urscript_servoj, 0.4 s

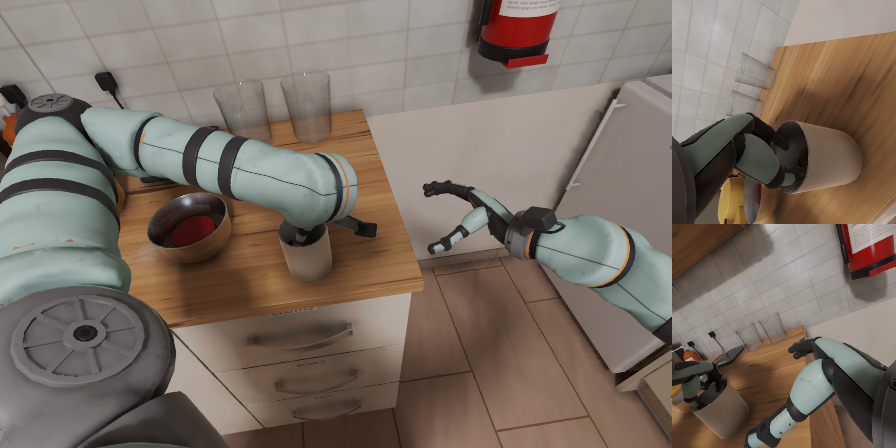R joints 74 24 -67 83 -80 22 -147, 473 189 126, -48 81 -34, 86 52 0, 81, tips 13 -20 98, 18 99 98, 4 100 99. L joints 62 86 -60 140 111 -142 157, 365 361 87, -23 25 -94, -74 -67 0, 17, tips 13 -18 105, 12 -60 106, 6 -36 60. Torso joints 232. Camera 132 54 496, 50 47 -73, 61 -78 -9
servoj([1.2864, 0.4231, -1.1619, 1.4509, -1.3980, 0.3858, -2.5574]) # right
rq_move(0) # right
set_thumb([0.013, -0.020, 0.098]) # right
set_index([0.018, 0.099, 0.098]) # right
set_middle([0.004, 0.100, 0.099]) # right
servoj([1.0763, 1.5053, -1.0544, 2.4447, 1.9306, -2.4801, 2.7440]) # left
rq_move(201) # left
set_thumb([0.013, -0.018, 0.105]) # left
set_index([0.012, -0.060, 0.106]) # left
set_middle([0.006, -0.036, 0.060]) # left
set_torso([0.232])

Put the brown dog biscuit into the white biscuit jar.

servoj([1.2856, 0.4235, -1.1620, 1.4518, -1.3982, 0.3853, -2.5573]) # right
set_middle([0.004, 0.100, 0.100]) # right
servoj([1.1488, 1.5352, -1.0547, 2.4532, 2.0172, -2.5008, 2.7462]) # left
rq_move(200) # left
set_thumb([0.013, -0.019, 0.104]) # left
set_index([0.012, -0.059, 0.106]) # left
set_middle([0.006, -0.036, 0.061]) # left
